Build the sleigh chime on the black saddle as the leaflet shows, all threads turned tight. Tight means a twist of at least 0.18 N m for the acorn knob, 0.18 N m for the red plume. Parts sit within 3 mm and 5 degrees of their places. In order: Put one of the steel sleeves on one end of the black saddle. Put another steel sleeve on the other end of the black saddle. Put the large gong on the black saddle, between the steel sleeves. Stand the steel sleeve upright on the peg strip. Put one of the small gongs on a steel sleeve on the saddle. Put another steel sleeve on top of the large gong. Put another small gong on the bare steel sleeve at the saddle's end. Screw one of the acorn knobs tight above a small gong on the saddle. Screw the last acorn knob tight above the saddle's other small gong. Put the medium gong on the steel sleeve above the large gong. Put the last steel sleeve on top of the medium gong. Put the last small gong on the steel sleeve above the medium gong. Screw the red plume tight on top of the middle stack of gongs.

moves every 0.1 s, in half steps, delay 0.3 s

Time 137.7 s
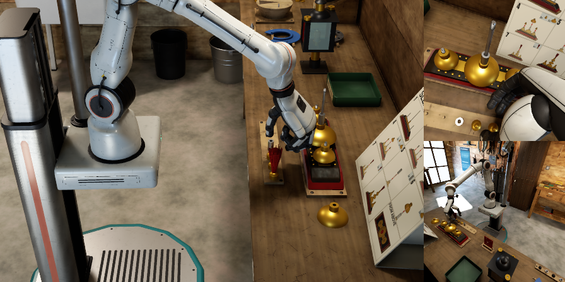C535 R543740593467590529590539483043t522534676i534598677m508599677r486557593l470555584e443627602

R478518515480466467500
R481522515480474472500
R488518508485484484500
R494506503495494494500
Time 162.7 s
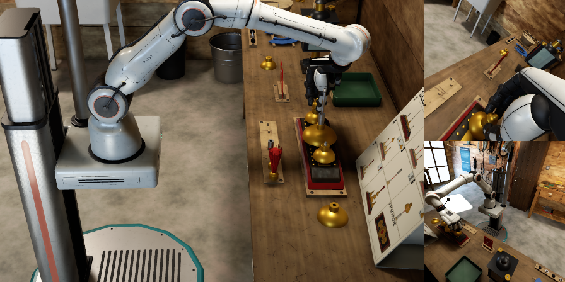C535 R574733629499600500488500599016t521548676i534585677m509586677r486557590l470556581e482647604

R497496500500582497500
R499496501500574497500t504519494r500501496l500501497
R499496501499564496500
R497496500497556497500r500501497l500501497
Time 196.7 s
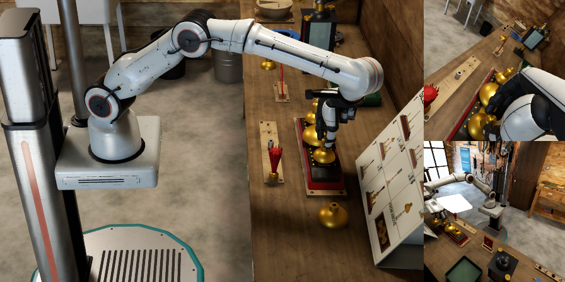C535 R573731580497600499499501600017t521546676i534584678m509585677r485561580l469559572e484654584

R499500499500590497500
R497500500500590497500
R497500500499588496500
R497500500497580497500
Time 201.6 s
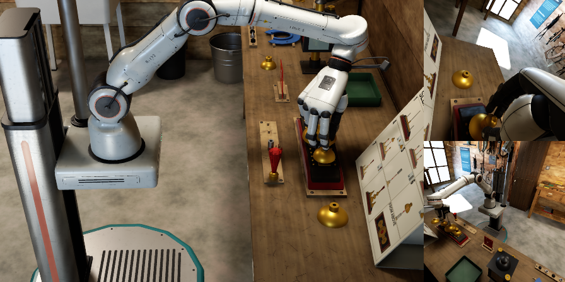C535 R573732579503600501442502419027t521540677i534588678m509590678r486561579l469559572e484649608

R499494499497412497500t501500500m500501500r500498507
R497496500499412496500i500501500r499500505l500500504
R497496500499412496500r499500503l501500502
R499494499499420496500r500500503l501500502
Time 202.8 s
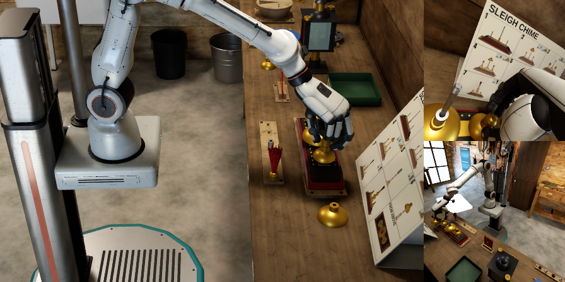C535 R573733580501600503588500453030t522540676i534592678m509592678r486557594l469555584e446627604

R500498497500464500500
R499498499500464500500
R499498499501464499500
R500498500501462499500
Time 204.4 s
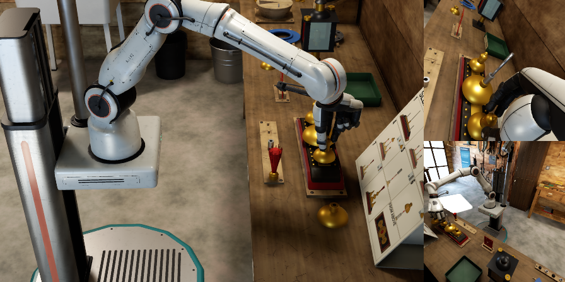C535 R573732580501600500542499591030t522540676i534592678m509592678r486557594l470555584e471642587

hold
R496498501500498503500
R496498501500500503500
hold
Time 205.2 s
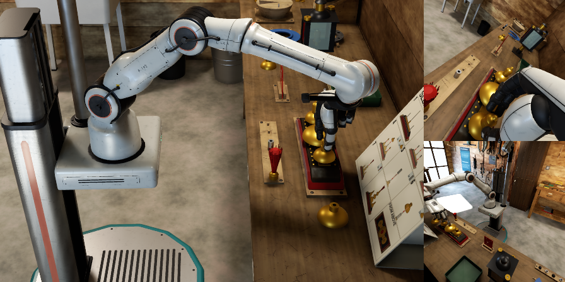C535 R573732580500600500498500600030t522540676i534592678m509592678r486557594l470555584e483653584

R497498500500504500500t500503500i500496500m500496500
R499498501500504500500t500503500i500496500m500496500
R499498501500504500500t500499500i500501500m500496500
R497500500499506499500t500504499i499498499m500499499r500500499
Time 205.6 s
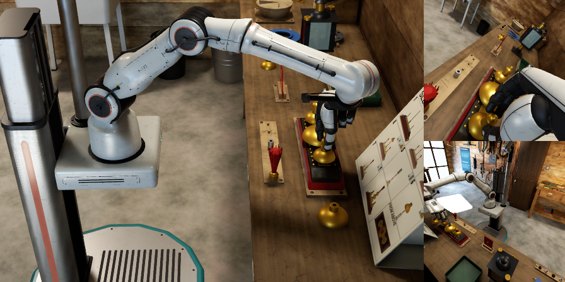C535 R573732580500600500500500600023t522544676i534588678m509588678r486557594l470555584e483653584

R497500500499510499500t501513496i499495498m500496497r500501496l500501497
R497498500500534500500t501517495i499492498m500494497r500500496l501500496
R499498501501566499500t501512497i499494499m500495498r500500496l501501496
R499496501500584497500t502513496i499493498m500494498r500500496l501501496
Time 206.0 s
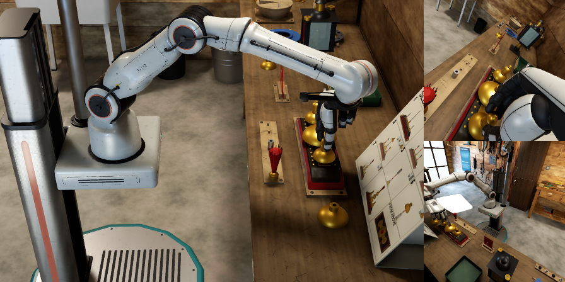C535 R573733580500600500503500600020t522544676i534587678m509585678r486557594l470555584e482652584

R499496501500588497500t502515496m500493498r500500496
R499498501500586497500t502518495i499492497m499492497r500501496l500501497
R499496501499586496500r500501496l500501497
R499496501497578497500r500501496l500501497
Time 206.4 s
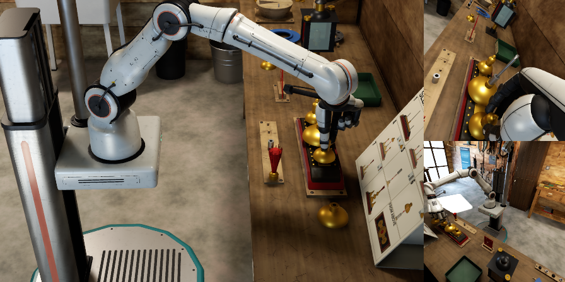C535 R573733580499600500544501590018t521546676i534586678m509585677r486557588l470557579e472642587

R499496501497564497500r500501496l500501497
R499496501497558497500
R499496501497552497500r499502498l500501498
R499496501497544497500
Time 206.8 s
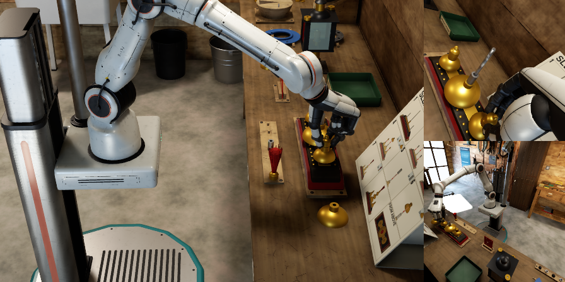C535 R573733580498600501588501547017t521547676i534585677m508584677r486558583l470558575e457632594

R500496503499538499500
R501496501499536499500r500502499
R501496501499536499500
R501496501497536500500
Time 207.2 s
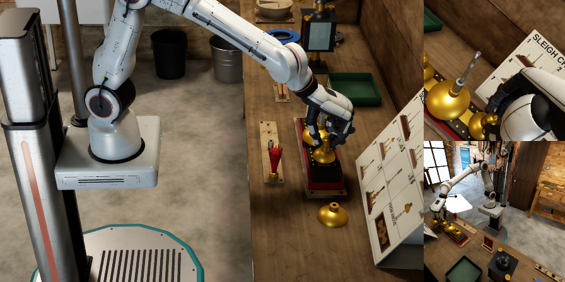C535 R572733580499600501600501510017t521547676i534585677m508584677r486560580l469559573e449629600

R501496501497536500500
R501496501499536499500
R501496501500536500500
R501496501499538501500
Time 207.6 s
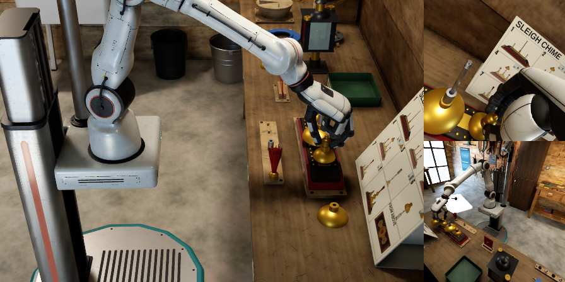C535 R572733580500600501598501482017t521546676i534585677m508584677r486561579l469559572e447628602

R501498501499544501500
R501498501497550500500
R501498501497554500500
R501498501499566501500
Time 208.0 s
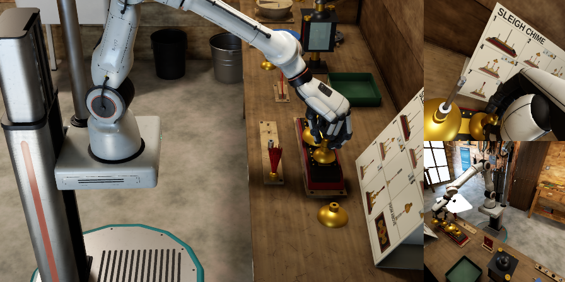C535 R572733580500600501589501455017t521547676i534585677m508585677r486561579l469559572e447628604

R503498500499578501500t504518495i498492498
R503498500497586503500
R501498499497586503500
R501498499500588503500
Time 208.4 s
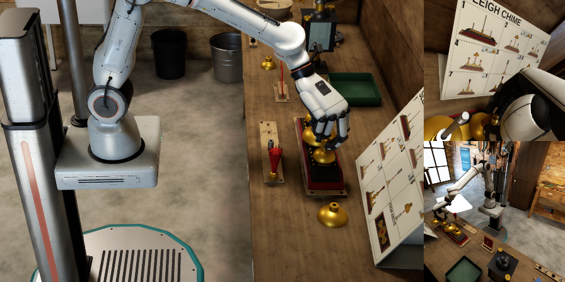C535 R573733580501600501563501423017t520547676i534585677m508585677r486561579l469559572e452629607

R501498499500588503500
R501498499500588503500
R501498499500590503500
R500498497501584501500
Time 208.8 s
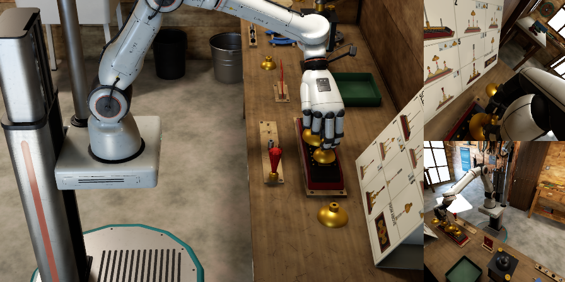C535 R573733580501600500503500400017t521547676i533585678m508585677r486561579l469559572e467636610

R499500499501582501500
R499500499501572501500
R499500499503560503500
R497500497504540502500
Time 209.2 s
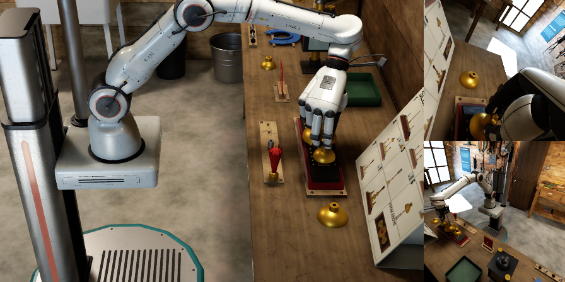C535 R573733580501600499442500418017t521547676i533585678m508585677r486561579l469559572e485650609

R497500497503520500500
hold
hold
R497498500501498501500t503514496i499493498m500494498
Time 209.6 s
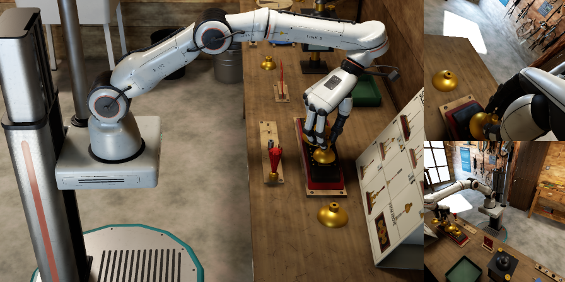C535 R573733580500600499413500451017t521547676i534585678m508585677r486561579l469559572e496663605

R497498500500496500500t501505498i499497499m500498499
R499500499500490500500t500499500i500501500m500501500
R499498499500480500500t500499500i500501500m500501500
R499498499500458500500t500499500i500502500m500502500
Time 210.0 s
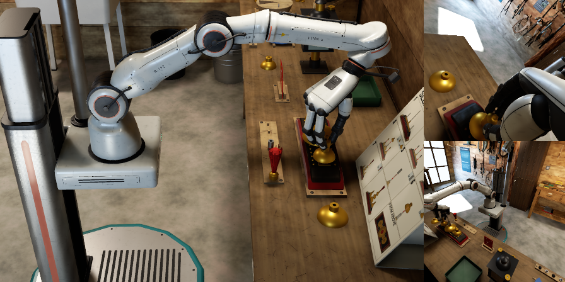C535 R573733580500600500412500453017t521547676i534585678m508585677r486561579l469559572e497664605

R497498500500438500500t500498500i500502500m500502500
R497498503501426499500t500496500i500504500m500504500
R497496503500418500500
R497496503499414499500t500498500i500503500m500503500r500499502l500499502
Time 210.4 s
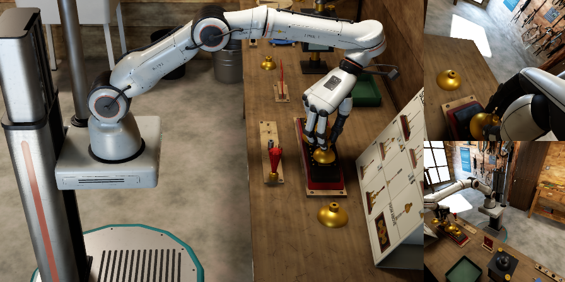C535 R573733580500600500421499438021t521544676i534587678m508587678r486561579l469559572e493659606

R497496503499412499500r500500505l501496504
R496496501500412497500m501501500r500498505l500499506
R496496501500414497500r500497509l501499504
R496496501500414497500l500501505
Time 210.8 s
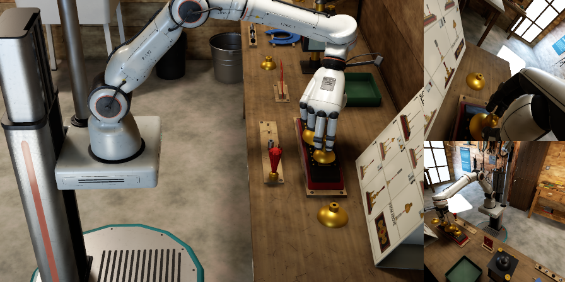C535 R573733580499600500469500405029t521541676i534591678m508591678r486561580l469559573e478644610

R497496500499414499500r499501505
R496496498499418499500r500500503l500500502
R496496498500426497500l501500502
R496496498501432499500r500499502
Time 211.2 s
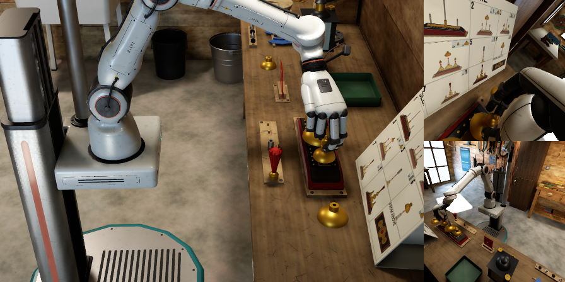C535 R573733580499600500534501406030t521541676i534592678m509592678r486557590l469557579e460633608

R496496498501446499500l501499502
R496496496500456497500
R497496497500462497500l500499501
R497498497501462499500l500499501
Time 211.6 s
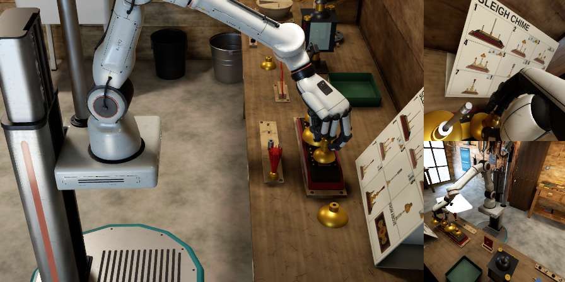C535 R573733581499600500580501439030t521541676i534592678m509592678r486557593l469557582e449628606

R499498496501462499500
R499498496501462499500
R497498497501464499500
R497498497501464499500
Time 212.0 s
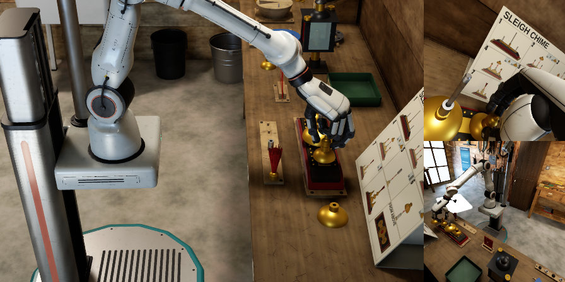C535 R573733580499600499595500467030t521541676i534592678m509592678r486557594l469556584e447627604

R497498500501462501500
R499500499501458501500
R499498499503454500500
R499498499503452500500
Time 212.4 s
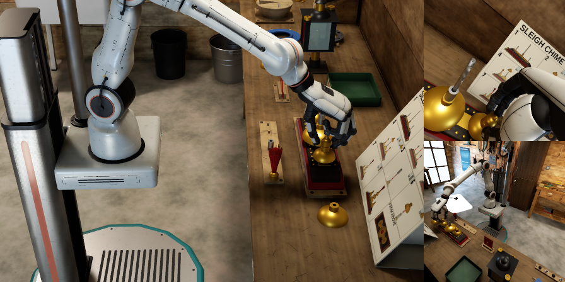C535 R573733580500600499600500495030t521541676i534592678m509592678r486557594l469555584e447628601

R499498499501448499500
R497500500503438500500
R499500499501428501500
R499500499501420501500
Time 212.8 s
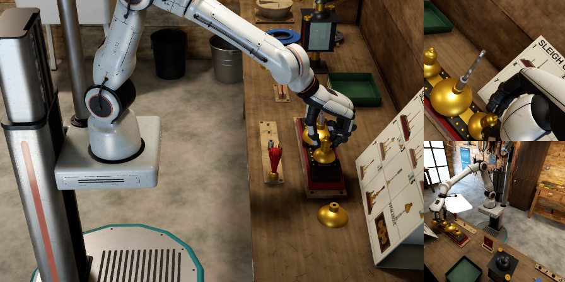C535 R573733580500600499596500528030t521541676i534592678m509592678r486557594l469555584e452630598

R500500500503414503500
R499500499503412503500
R499500499503416503500
R497500500501428504500
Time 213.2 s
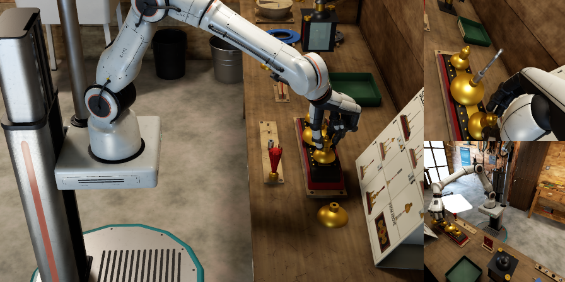C535 R573733580501600499570500572030t521541676i534592678m509592678r486557594l469555584e462635591

R497500500501448504500
R497500503501472504500
hold
hold
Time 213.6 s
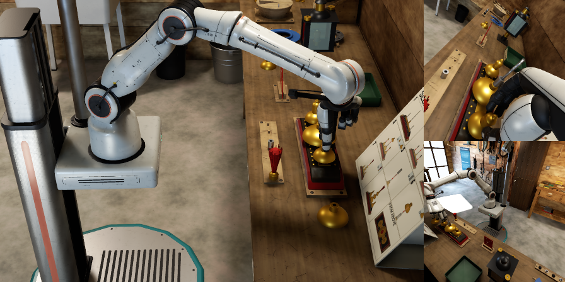C535 R573733579501600500516500599030t521541676i534592678m509592678r486557594l469555584e478648585

hold
R499498499500502500500t500502500i500497500m500498500
R499498499500504500500t500505500i500495500m500495500
R497498500500504500500i500495500
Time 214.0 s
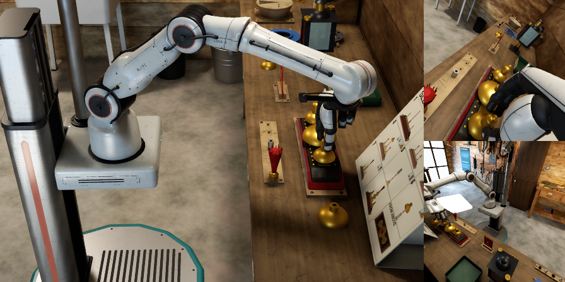C535 R573733580500600500503500600030t521541676i534592678m509592678r486557594l469555584e482652584

R497498500500504500500t500504500i500495500m500495500
Rt500504500i500495500m500495500
R497498500500504500500t500499500i500500499m500499500
R497498500500508500500t501506498i499496498m500498498r500500499l501500499
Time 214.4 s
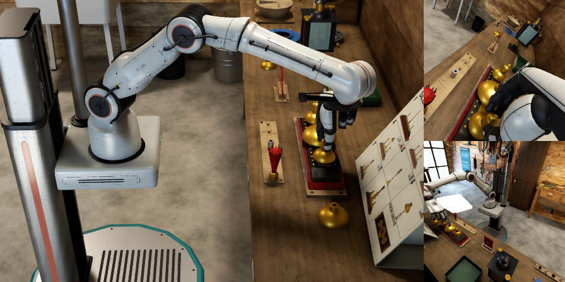C535 R573733580500600500505500600022t521545676i534588678m509587678r486557594l469555584e482652584

R497498500499516499500t502514496i499493498m500494497r500500496l501501496
R497498500499542499500
R497496500500570500500r500500496l501501496
R497496500500584497500t502514496i498492498m499493498r500500496l501501497
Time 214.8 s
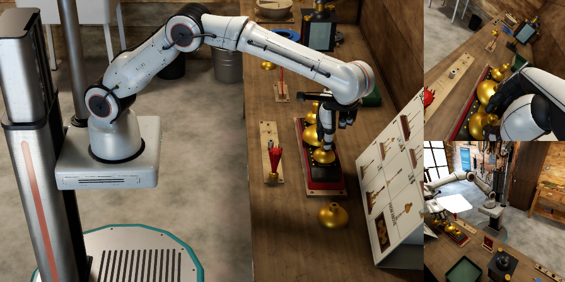C535 R573733580499600500509500600019t521546676i534586678m509586678r486557594l470555584e481651584

R497496500500588497500t502516495i498492497m499492497r500501496l501501497
R497496500499586496500t502518495i498491497r500501496l500501497
R497496500497582497500r500501496l500501497
R497496500497574497500t502518494r500501496l500501497
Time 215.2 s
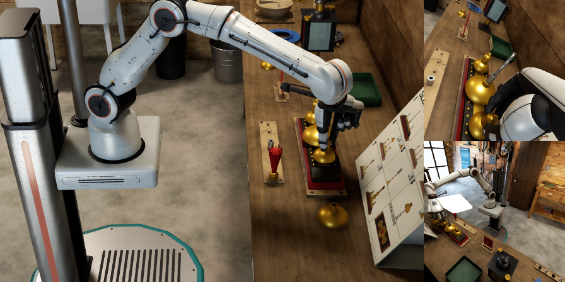C535 R573733580499600500552501585017t521547676i534585678m509585677r486557588l470557579e469640588

R499496501497562497500r500501496l500501497
R499496501497554497500
R499496501497548497500t501517495r499502498l500501498
R499496501499540499500
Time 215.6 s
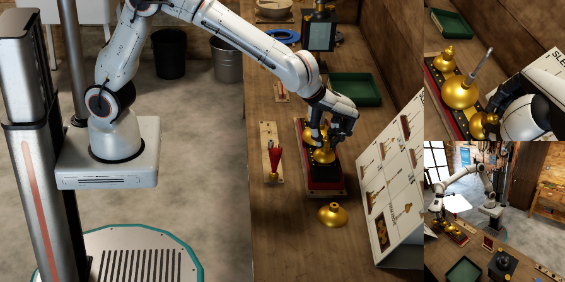C535 R572733580499600501592501540016t522548676i534585678m509584677r486558583l470558575e455631595

R500496500497538500500
R500496500497536500500
R500496500500536500500
R499496501500536500500
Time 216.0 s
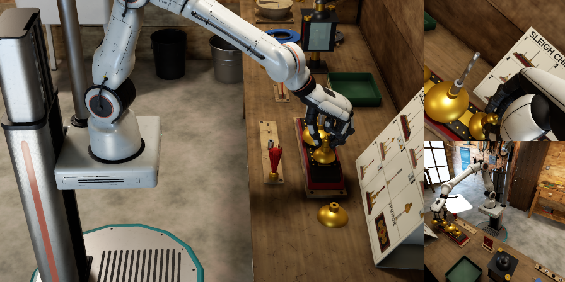C535 R572733580500600501600500504016t521547676i534585678m509584677r486560580l469560572e448628600

R499496501499536501500
R500496500499536501500
R500496500499536501500
R499496501500540500500
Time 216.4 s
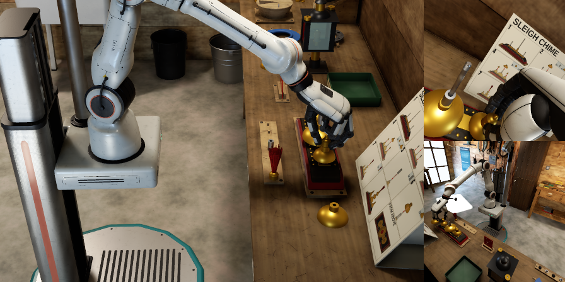C535 R572733580500600501597500477016t521547676i534585678m509584677r486560580l469560572e446628603

R499498501500546500500
R500498500499554501500
R500496500499562501500
R500496500499574501500
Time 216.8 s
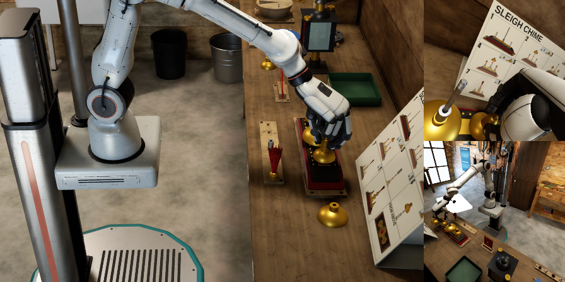C535 R572733580500600501587500451016t521547676i534584678m509584677r486560580l469560572e447628605

R500498500499582501500
R500498500500588503500
R500498500500588503500
R500498500500588503500
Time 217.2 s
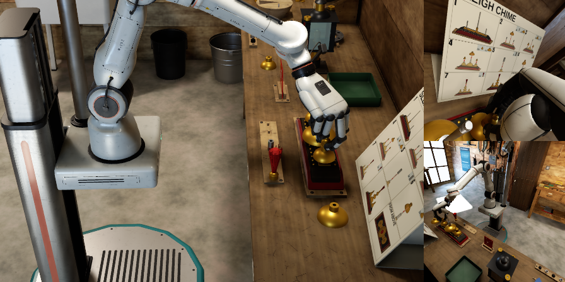C535 R573733580501600501556500417016t520547676i534584678m509584677r486560580l469560572e453630607

R499498499501588504500
R499498499501588504500
R499498499503586503500
R499498499501586501500
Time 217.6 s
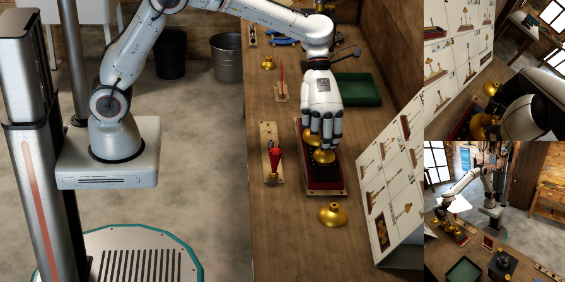C535 R573733580502600500495500400016t520547676i534584678m509584678r486560580l469560572e470638610

R499498499501582501500t503518494m500492496r500501499
R497498500504566502500
R496498498504550502500
R497498500503530500500
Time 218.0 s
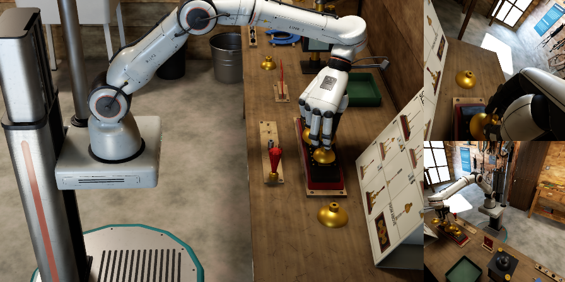C535 R573733580501600499435500424016t520547676i534584678m509585678r486560580l469560572e488653608

R497498500
hold
Rt503515496i498493498m500493498
Rt502509498i499496499m500496499
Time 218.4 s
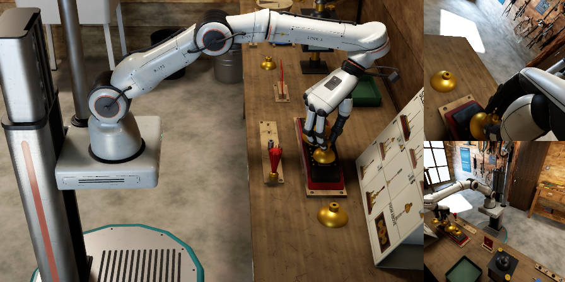C535 R573733580500600499412500453016t520547676i534584678m509585677r486561579l469560572e497664605

R497498500501498501500t501503499i500499499m500499499
R497498500500496500500t499500500i500500499m500500499
R497498500501490499500t500499500i500501500m500501500
R497496500501480499500t500499500i500502500m500502500
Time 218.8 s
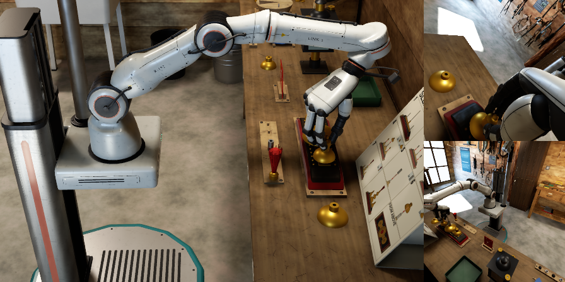C535 R573733580500600500412500453017t521547676i534584678m509585678r486561579l469560572e497664605

R497496500500460500500t500498499i500502500m500503500
R497498500500440500500t500496499i500505500m500505500r500499502l500499502
R499498501500426500500t500496500i500505500m500505500
R499496501499418499500r500497508l501497507
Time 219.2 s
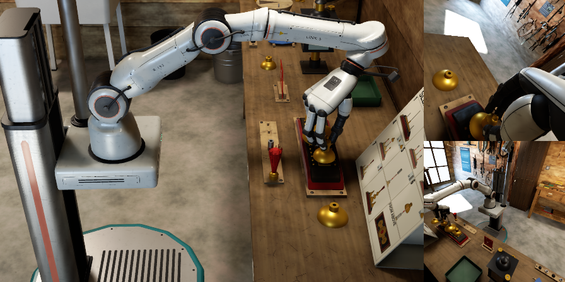C535 R573733580500600500416500446021t521544677i534586678m509586677r486561579l469560572e495662605

R497496503499416499500t501500501r500498506l502496506
R496496501500416497500l501498507
R497496500500414497500r500500503l501500505
R497494500499416499500l500501504
